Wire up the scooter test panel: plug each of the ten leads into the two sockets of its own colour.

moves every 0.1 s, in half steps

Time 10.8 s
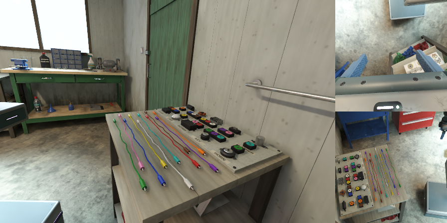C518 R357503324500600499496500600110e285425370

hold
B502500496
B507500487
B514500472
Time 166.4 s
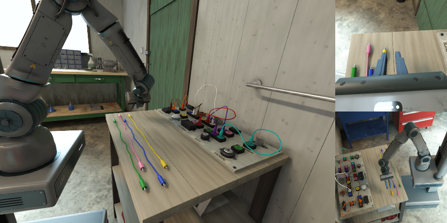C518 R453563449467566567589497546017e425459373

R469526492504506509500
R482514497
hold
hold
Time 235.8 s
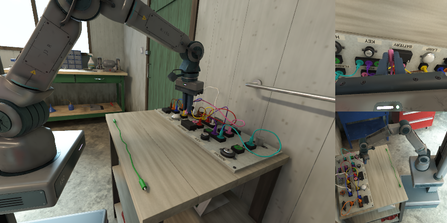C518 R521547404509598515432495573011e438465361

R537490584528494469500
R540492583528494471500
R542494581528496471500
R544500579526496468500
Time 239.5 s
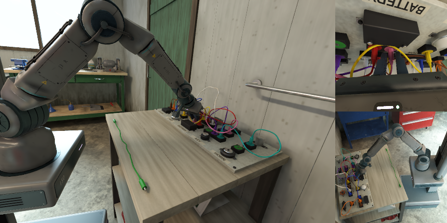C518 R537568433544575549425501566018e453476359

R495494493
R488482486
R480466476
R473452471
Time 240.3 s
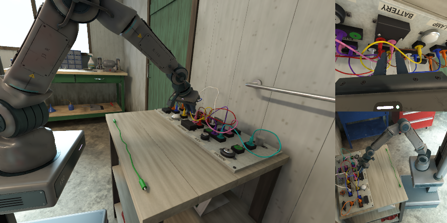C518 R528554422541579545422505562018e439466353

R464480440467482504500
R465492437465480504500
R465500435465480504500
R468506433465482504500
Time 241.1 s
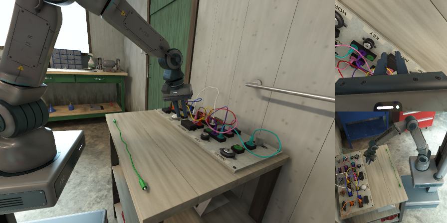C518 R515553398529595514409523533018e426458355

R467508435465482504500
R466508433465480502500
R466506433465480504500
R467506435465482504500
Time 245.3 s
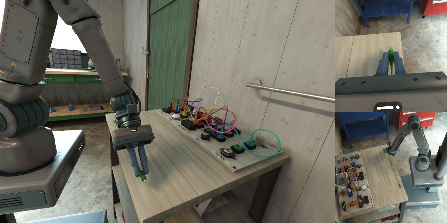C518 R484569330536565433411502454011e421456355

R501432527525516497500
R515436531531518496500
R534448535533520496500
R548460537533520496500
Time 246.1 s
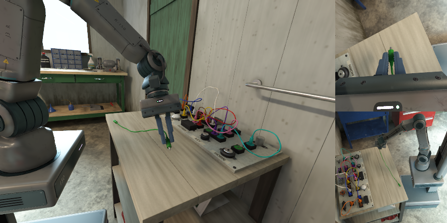C518 R502553343527588460404523486011e412452355

R567492531531520496500
R569492531534520494500
R569492531534520494500
R568492529534522494500
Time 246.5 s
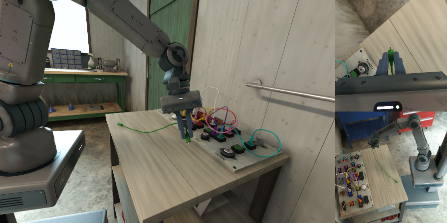C518 R516551349525594477404527506011e422456351

R567492531534520494500
R567492531534520494500
R567490531532520494500e546526472
R567490531532520494500
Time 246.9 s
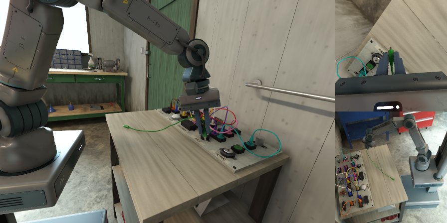C518 R528550355527596493407528524011e431461346

R568492529534520494500
R567492531534520494500
R569492531534522494500
R567490531534522494500
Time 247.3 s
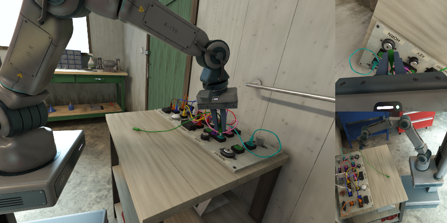C518 R542548361531594511413523544011e440468342

R567490531534520494500
R567492531534520494500
R569496531534520494500
R567502531532520494500
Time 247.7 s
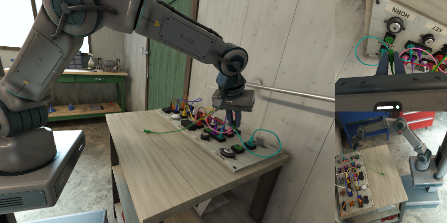C518 R558547368539587530423512563011e449476338

R558522529532520494500
R544542525529520495500
R528560513523514496500
R517566509515508497500
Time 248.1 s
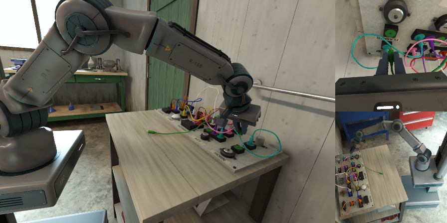C518 R567557372545579540431502573011e456484335

R507558505
R505542505
R501522504
hold
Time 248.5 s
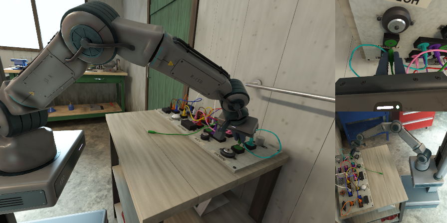C518 R568564373546578541432502573011e459488333

hold
hold
R498504498502502500500
R498510498
R498512498
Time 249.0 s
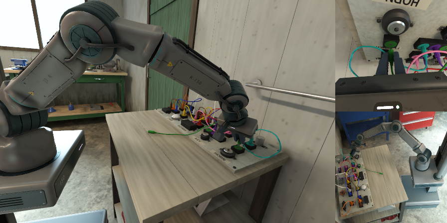C518 R567565373547578541433501574011e459488333

R500512500
R500514500
R500516500
R500520500
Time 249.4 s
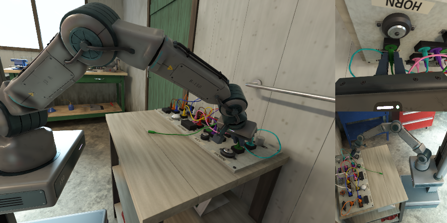C518 R567567373547578542433501574011e459489332

R500528500
R502532500
R502538500
hold
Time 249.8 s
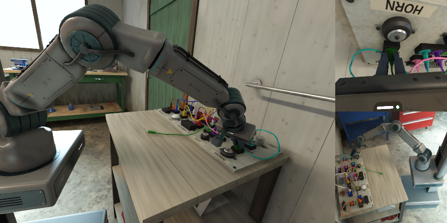C518 R567569373548577542432501574012e460490331

hold
R500520500
R500510500
R500502500
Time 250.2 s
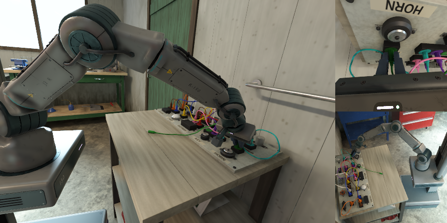C518 R567569373548577542433501574011e460490331

R500496500
hold
hold
R500496500500500500510
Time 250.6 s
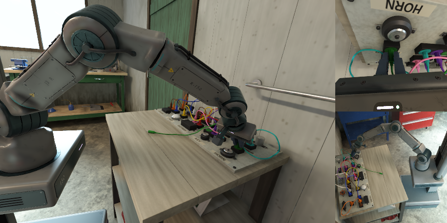C518 R567569373547578541432501574011e460490332

R500496500500500500506
hold
hold
R498498498
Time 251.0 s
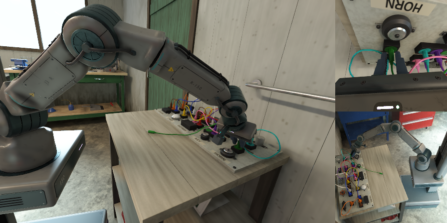C518 R568569373547578541432501574017e460490333

R491486492
R483472485
R475460479
R470454474
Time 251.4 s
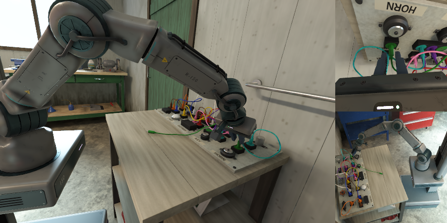C518 R564562370547578541433501574017e456486331

R468452476499502506500
R463454479495506513500
R455462492494510523500
R447470500491514529500
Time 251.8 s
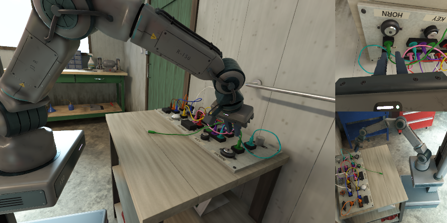C518 R555553367540584537437496577017e449477333

R443484512490516533500
R441494522489518535500
R442504528489518537500
R443506532489516535500
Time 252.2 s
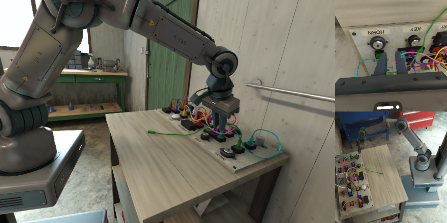C518 R543552371522594526449488585017e447472343

R445508532491516535500
R445508532491516535500
R445510531489516535500
R445510532489516535500
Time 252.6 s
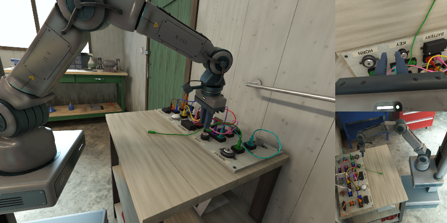C518 R532554378501598519464483592017e448472350

R445508532489516535500
R445508532489516535500
R445508532489516535500
R443508532491518535500
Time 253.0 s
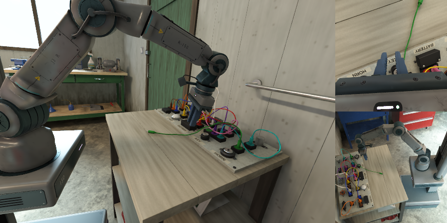C518 R522555384482597513477483596017e450474356

R445508532491518535500
R445506532491516535500
R445508532489516535500
R445512531489516535500
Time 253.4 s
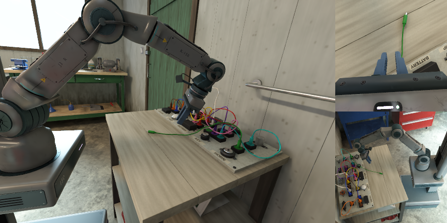C518 R509557392457590511496486599017e453477361

R445514531492516533500
R447516531491516535500
R447518531489518535500
R449522531489516535500
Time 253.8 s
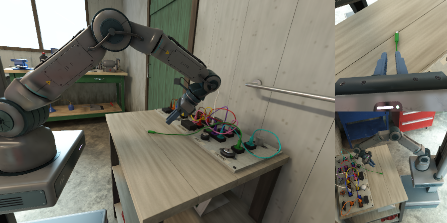C518 R498561398438578511511494599017e457481365

R450524529492516531500
R450524527493514529500
R459522523494510519500
R470518517498504510500
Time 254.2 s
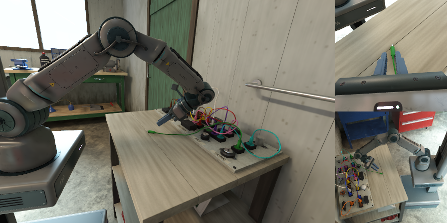C518 R489566404427567514519501598017e460485367

R484510509499502504500
hold
hold
R500500500
R498502500
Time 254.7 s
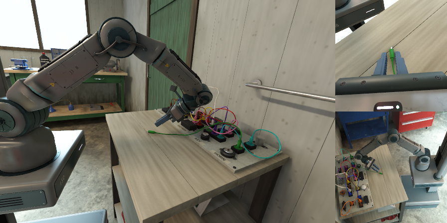C518 R488567405426566514520501598017e460485368

R489514502
R481526503502500498500e499500492
R475536503
R477540504
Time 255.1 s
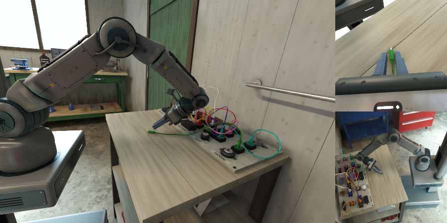C518 R485571405426566515520500598017e460485367

R483538505
R489530502
R496516499
hold
